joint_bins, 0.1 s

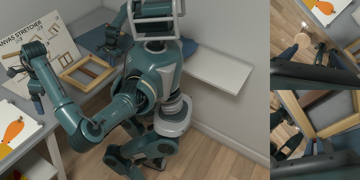R joints 101 49 -99 139 -86 85 30, 289 -155 842, 0 -1 -100, 86 -51 0, 11. L joints 161 71 -126 106 119 -115 49, 329 381 1072, 0 0 -100, 26 -97 0, 110. Torso joints 266. Base. Camera -139 901 1772, 18 -69 -70, -95 -31 6

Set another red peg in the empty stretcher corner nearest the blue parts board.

128 128 128 128 128 128 128 50 128 128 128 128 128 128 128 255 128 128 128 128
